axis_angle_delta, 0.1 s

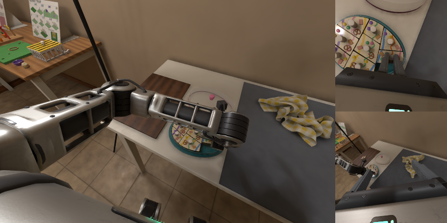R 325 -406 385, 75 49 -44, 54 -84 0, 110. L 396 -73 41, 41 -2 -91, -5 -100 0, 14. Base. Head 17 49. Camera 114 23 476, 62 19 -76, 29 -96 0

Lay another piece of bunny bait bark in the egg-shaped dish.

right position: 0.0 0.0 0.0
left position: 0.0 0.0 -0.3; gripper: 0.9
base: 0.0 0.0 0.0
head: -0.1 0.0
